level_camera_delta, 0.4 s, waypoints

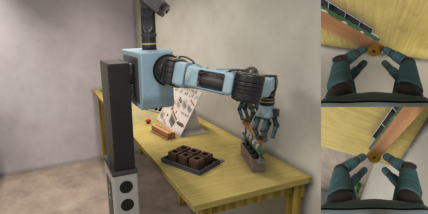R 418 441 1215, 0 100 0, 78 0 62, 36, tips 19 -26 131, 19 26 131, -19 26 131, -19 -26 131. L 423 442 1481, 1 100 0, -48 0 88, 35, tips 18 25 131, 19 -26 131, -19 -26 131, -19 26 131. Base. Camera 622, -1 24 97, 100 4 0

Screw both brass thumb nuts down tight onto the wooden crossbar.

R500500500500500500488t500506500i500493500m500495500r500506500 L500500500500500500488t500494500i500507500m500505500r500495500 B500500500
